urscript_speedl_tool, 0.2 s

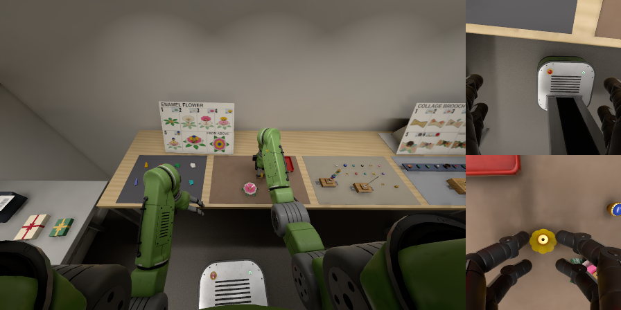R 147 698 451, 0 100 0, 0 0 -100, 27, tips 18 -22 147, 18 21 146, -18 22 147, -18 -22 147. L -201 639 223, 0 100 0, 100 0 6, 126, tips 18 74 147, 18 -74 147, -18 -74 147, -18 74 147. Base. Camera 742, 0 78 63, 100 0 0

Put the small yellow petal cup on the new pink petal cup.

speedl(in_tool([0.001, 0.000, 0.057, 0.00, 0.00, 0.00]), a=5) # right
rq_move(199) # right
set_thumb([0.000, 0.000, 0.000]) # right
set_index([0.000, 0.000, 0.000]) # right
set_middle([0.000, 0.000, 0.000]) # right
set_ring([0.000, 0.000, 0.000]) # right
speedl(in_tool([0.000, 0.000, 0.000, 0.00, 0.00, 0.00]), a=5) # left
rq_move(0) # left
set_thumb([0.000, 0.000, 0.000]) # left
set_index([0.000, 0.000, 0.000]) # left
set_middle([0.000, 0.000, 0.000]) # left
set_ring([0.000, 0.000, 0.000]) # left
set_base([0.000, 0.000, 0.00])
